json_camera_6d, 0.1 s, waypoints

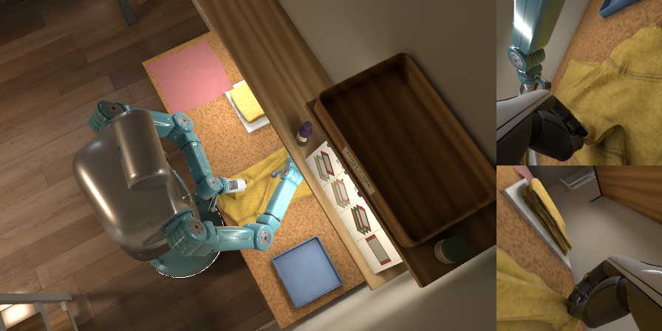R 211 -87 1771, 33 -14 93, -5 -99 -13, 0, tips 15 42 123, 21 56 125, 4 53 124. L -49 87 1699, -4 5 100, -98 17 -5, 0, tips 7 -50 120, 18 -52 125, 3 -55 126. Base. Camera 1698, -1 -30 -95
{"right": {"position": [0.211, -0.087, 1.771], "rotation": [-0.943, 0.006, 0.333, -0.051, -0.991, -0.127], "gripper": 0.000, "thumb": [0.015, 0.042, 0.123], "index": [0.021, 0.056, 0.125], "middle": [0.004, 0.053, 0.124]}, "left": {"position": [-0.049, 0.087, 1.699], "rotation": [0.172, 0.984, -0.040, -0.984, 0.170, -0.052], "gripper": 0.000, "thumb": [0.007, -0.050, 0.120], "index": [0.018, -0.052, 0.125], "middle": [0.003, -0.055, 0.126]}, "base": [0.000, 0.000, 0.000]}

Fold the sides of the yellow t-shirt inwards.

{"right": {"position": [0.214, -0.078, 1.779], "rotation": [-0.942, 0.010, 0.335, -0.052, -0.992, -0.116], "gripper": 0.000, "thumb": [0.016, 0.050, 0.120], "index": [0.020, 0.048, 0.122], "middle": [0.004, 0.052, 0.124]}, "left": {"position": [-0.042, 0.104, 1.713], "rotation": [0.172, 0.985, -0.029, -0.984, 0.170, -0.052], "gripper": 0.000, "thumb": [0.018, -0.067, 0.112], "index": [0.020, -0.036, 0.117], "middle": [0.005, -0.045, 0.121]}, "base": [0.000, 0.000, 0.000]}
